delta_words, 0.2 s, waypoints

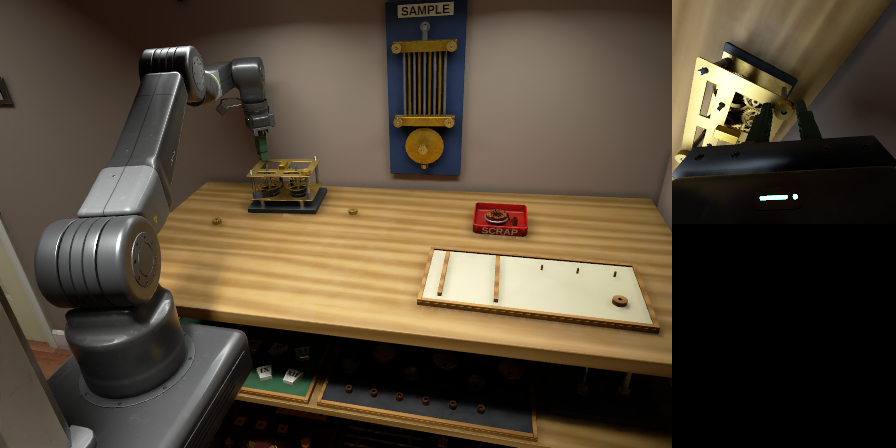R -243 470 1311, 0 100 0, -36 0 93, 30. Base. Camera 592, -4 47 88, 100 8 0

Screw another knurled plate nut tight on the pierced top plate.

R right 0 ccw 28
